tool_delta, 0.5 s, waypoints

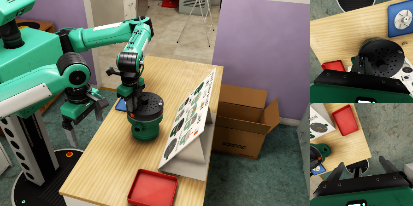R -199 554 560, 1 100 0, -45 0 -89, 110. L -88 678 817, 0 100 1, 61 -1 79, 14. Base. Camera 873, 0 63 78, 100 -1 0

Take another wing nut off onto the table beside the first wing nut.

R500501500500499500500 L500499499500500375486 B500500500
